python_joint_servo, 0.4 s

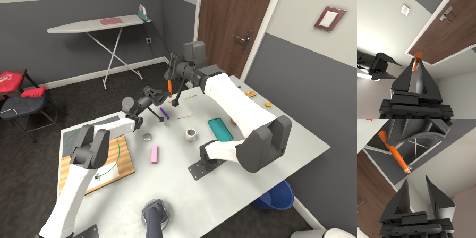R joints -4 -32 119 23 85 24, 397 -290 286, 95 2 -32, 12 90 41, 44. L joints 48 66 62 -68 53 41, 417 -286 178, 2 -92 40, 93 -13 -34, 14. Camera -94 -40 642, 55 -33 -76, -52 -86 0
right.servo_j([-0.065, -0.566, 2.075, 0.393, 1.487, 0.420])
right.gripper.move(0.044)
left.servo_j([0.840, 1.150, 1.081, -1.184, 0.927, 0.718])
left.gripper.move(0.014)

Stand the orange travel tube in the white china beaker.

right.servo_j([0.132, -0.491, 1.828, 0.871, 1.807, 0.544])
left.servo_j([0.841, 1.019, 1.253, -1.130, 0.780, 0.473])
left.gripper.move(0.010)
